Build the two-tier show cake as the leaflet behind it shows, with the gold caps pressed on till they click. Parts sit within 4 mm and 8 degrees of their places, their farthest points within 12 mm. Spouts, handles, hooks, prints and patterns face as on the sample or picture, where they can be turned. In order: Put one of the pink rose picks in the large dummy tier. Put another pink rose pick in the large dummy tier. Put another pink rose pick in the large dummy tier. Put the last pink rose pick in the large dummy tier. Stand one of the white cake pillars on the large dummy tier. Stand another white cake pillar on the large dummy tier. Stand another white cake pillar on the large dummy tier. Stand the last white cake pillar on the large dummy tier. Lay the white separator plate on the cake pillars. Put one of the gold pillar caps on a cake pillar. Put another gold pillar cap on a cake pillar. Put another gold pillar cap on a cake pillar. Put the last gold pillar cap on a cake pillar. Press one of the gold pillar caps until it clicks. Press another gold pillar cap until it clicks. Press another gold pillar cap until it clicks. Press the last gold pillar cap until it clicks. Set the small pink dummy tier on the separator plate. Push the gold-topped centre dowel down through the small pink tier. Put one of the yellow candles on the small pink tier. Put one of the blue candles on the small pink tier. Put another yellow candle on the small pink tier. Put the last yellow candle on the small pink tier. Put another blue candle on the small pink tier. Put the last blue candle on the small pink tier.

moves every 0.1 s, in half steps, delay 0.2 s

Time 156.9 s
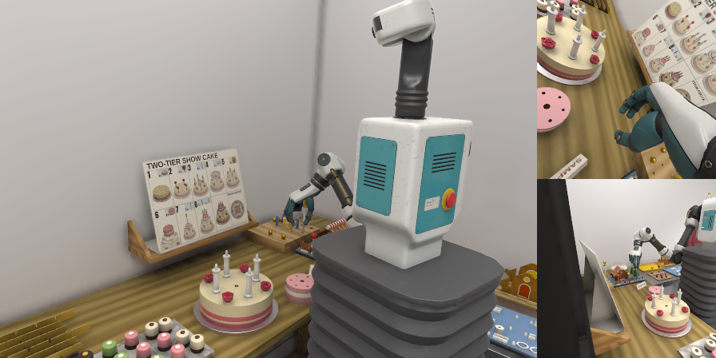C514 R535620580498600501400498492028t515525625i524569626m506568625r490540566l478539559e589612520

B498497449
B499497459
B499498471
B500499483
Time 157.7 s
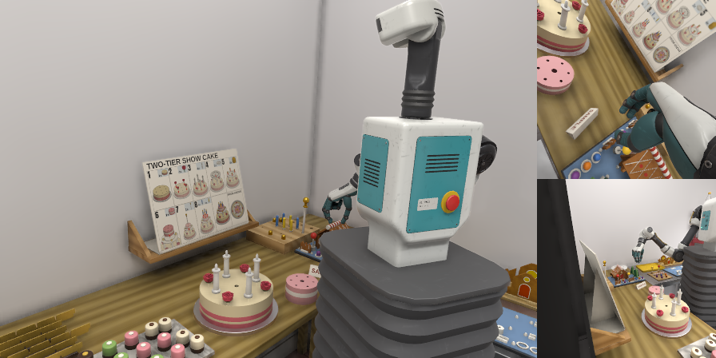C514 R565620587498600502401498516028t515525625i524569626m506568625r490540566l478539559e604612517

hold
R506500501496506500500t500504500i500496500m500497501
R511500507491514501500t500507499i500496499m500498500
R518500515485524502500t502522494i499488497m500491497r500501498l501501498
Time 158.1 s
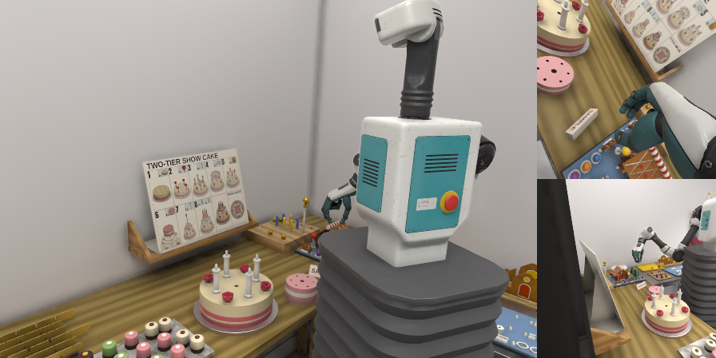C514 R565620587498600502401498516028t515525625i524569626m506568625r490540566l478539559e604612517

R523502519480530503500t501507498i499495499m500496499r499500500l501500500
R527502521478534502500t502515495i499491498m500491497r500500498l501501498
R530504522478536502500t499489503i501505502m500503502r500500502l500500501
R529504520479536504500i501505501l500500501
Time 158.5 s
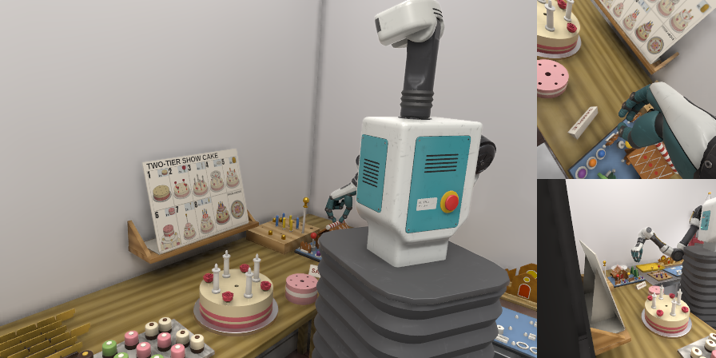C514 R569621590497600491405500531006t516540621i523559624m506562624r490540565l479539559e611612521

R529504520479536504500
R530504519479536504500
R530504519478536502500
R532508518479536504500
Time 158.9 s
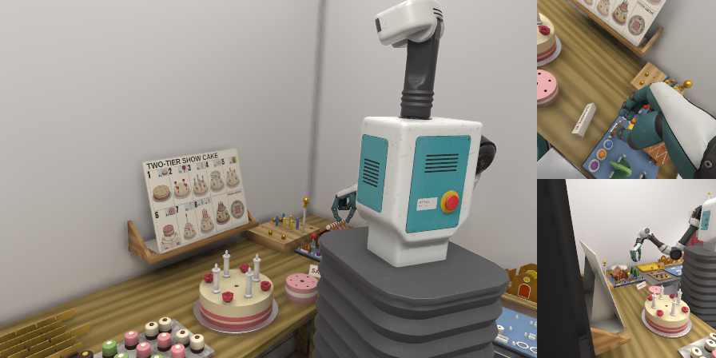C514 R574621595491597478415504552018t515531624i524564625m506564625r490540566l479539560e619611524

R532508518479536504500
R534508517479536504500
R533506515479536504500
R533506515479536504500
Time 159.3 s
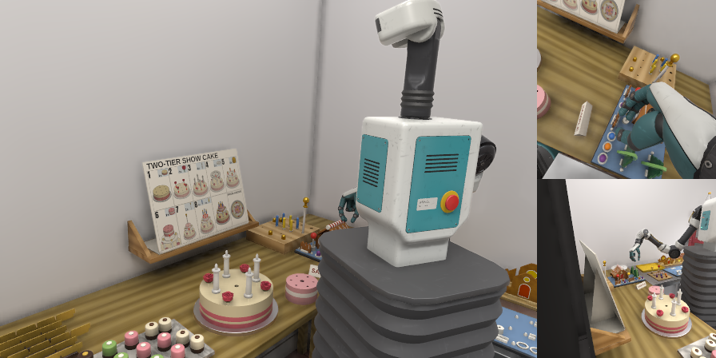C514 R580623598483593467429511570019t515530624i524564625m506564625r490540566l479539560e626609526

R531506516479536504500
R533508515482538504500
R533506515482538504500
R534508514482538504500
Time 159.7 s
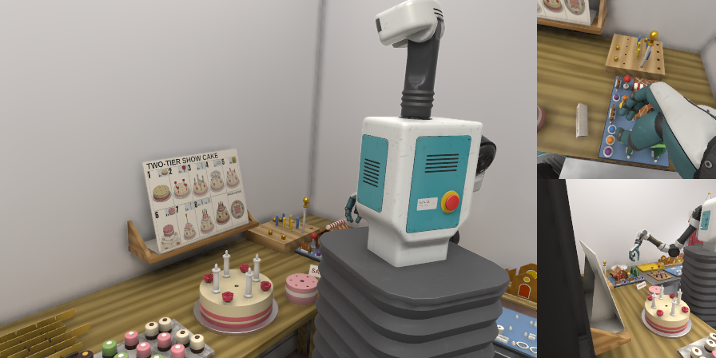C514 R584624601473588460444520581019t515530624i524564625m506564625r490540566l479539560e632608527

R534508514482536504500
R534510514482536504500
R533508512480536505500
R533508512482538504500
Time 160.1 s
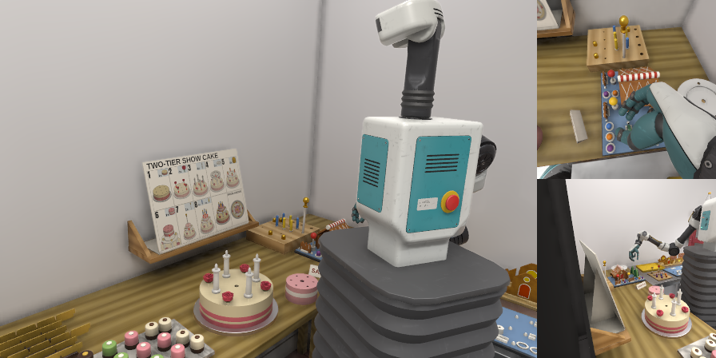C514 R590625605461582458464529589019t515530624i524564625m506564625r490540566l479539560e638607527

R533508512482538504500
R533508512483538506500
R535508511483538506500
R535508511483540506500
